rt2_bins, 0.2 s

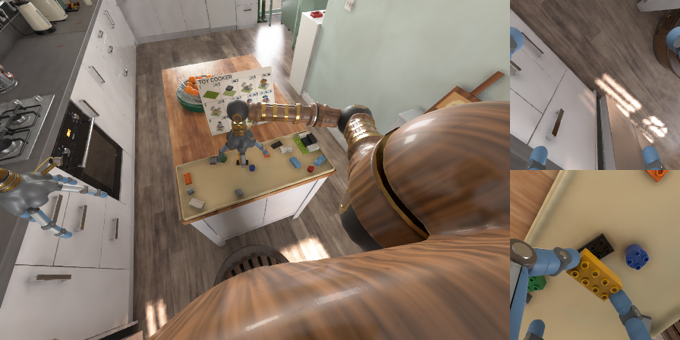R 585 -179 73, 1 1 -100, -97 25 -1, 57, tips 0 -37 178, 125 0 173, 0 40 178, -116 0 177. L 579 504 162, 0 0 -100, 0 -100 0, 195, tips 0 110 179, 110 0 179, 0 -110 179, -110 0 179. Camera 99 -27 766, 48 -22 -85, -42 -91 0

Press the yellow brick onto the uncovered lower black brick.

0 126 92 131 127 128 133 200 128 128 128 124 128 130 128 128 128 128 128 128 128 128 128 128 128 128 0 128 128 128 128 128 128 128 128 128 128 128 128
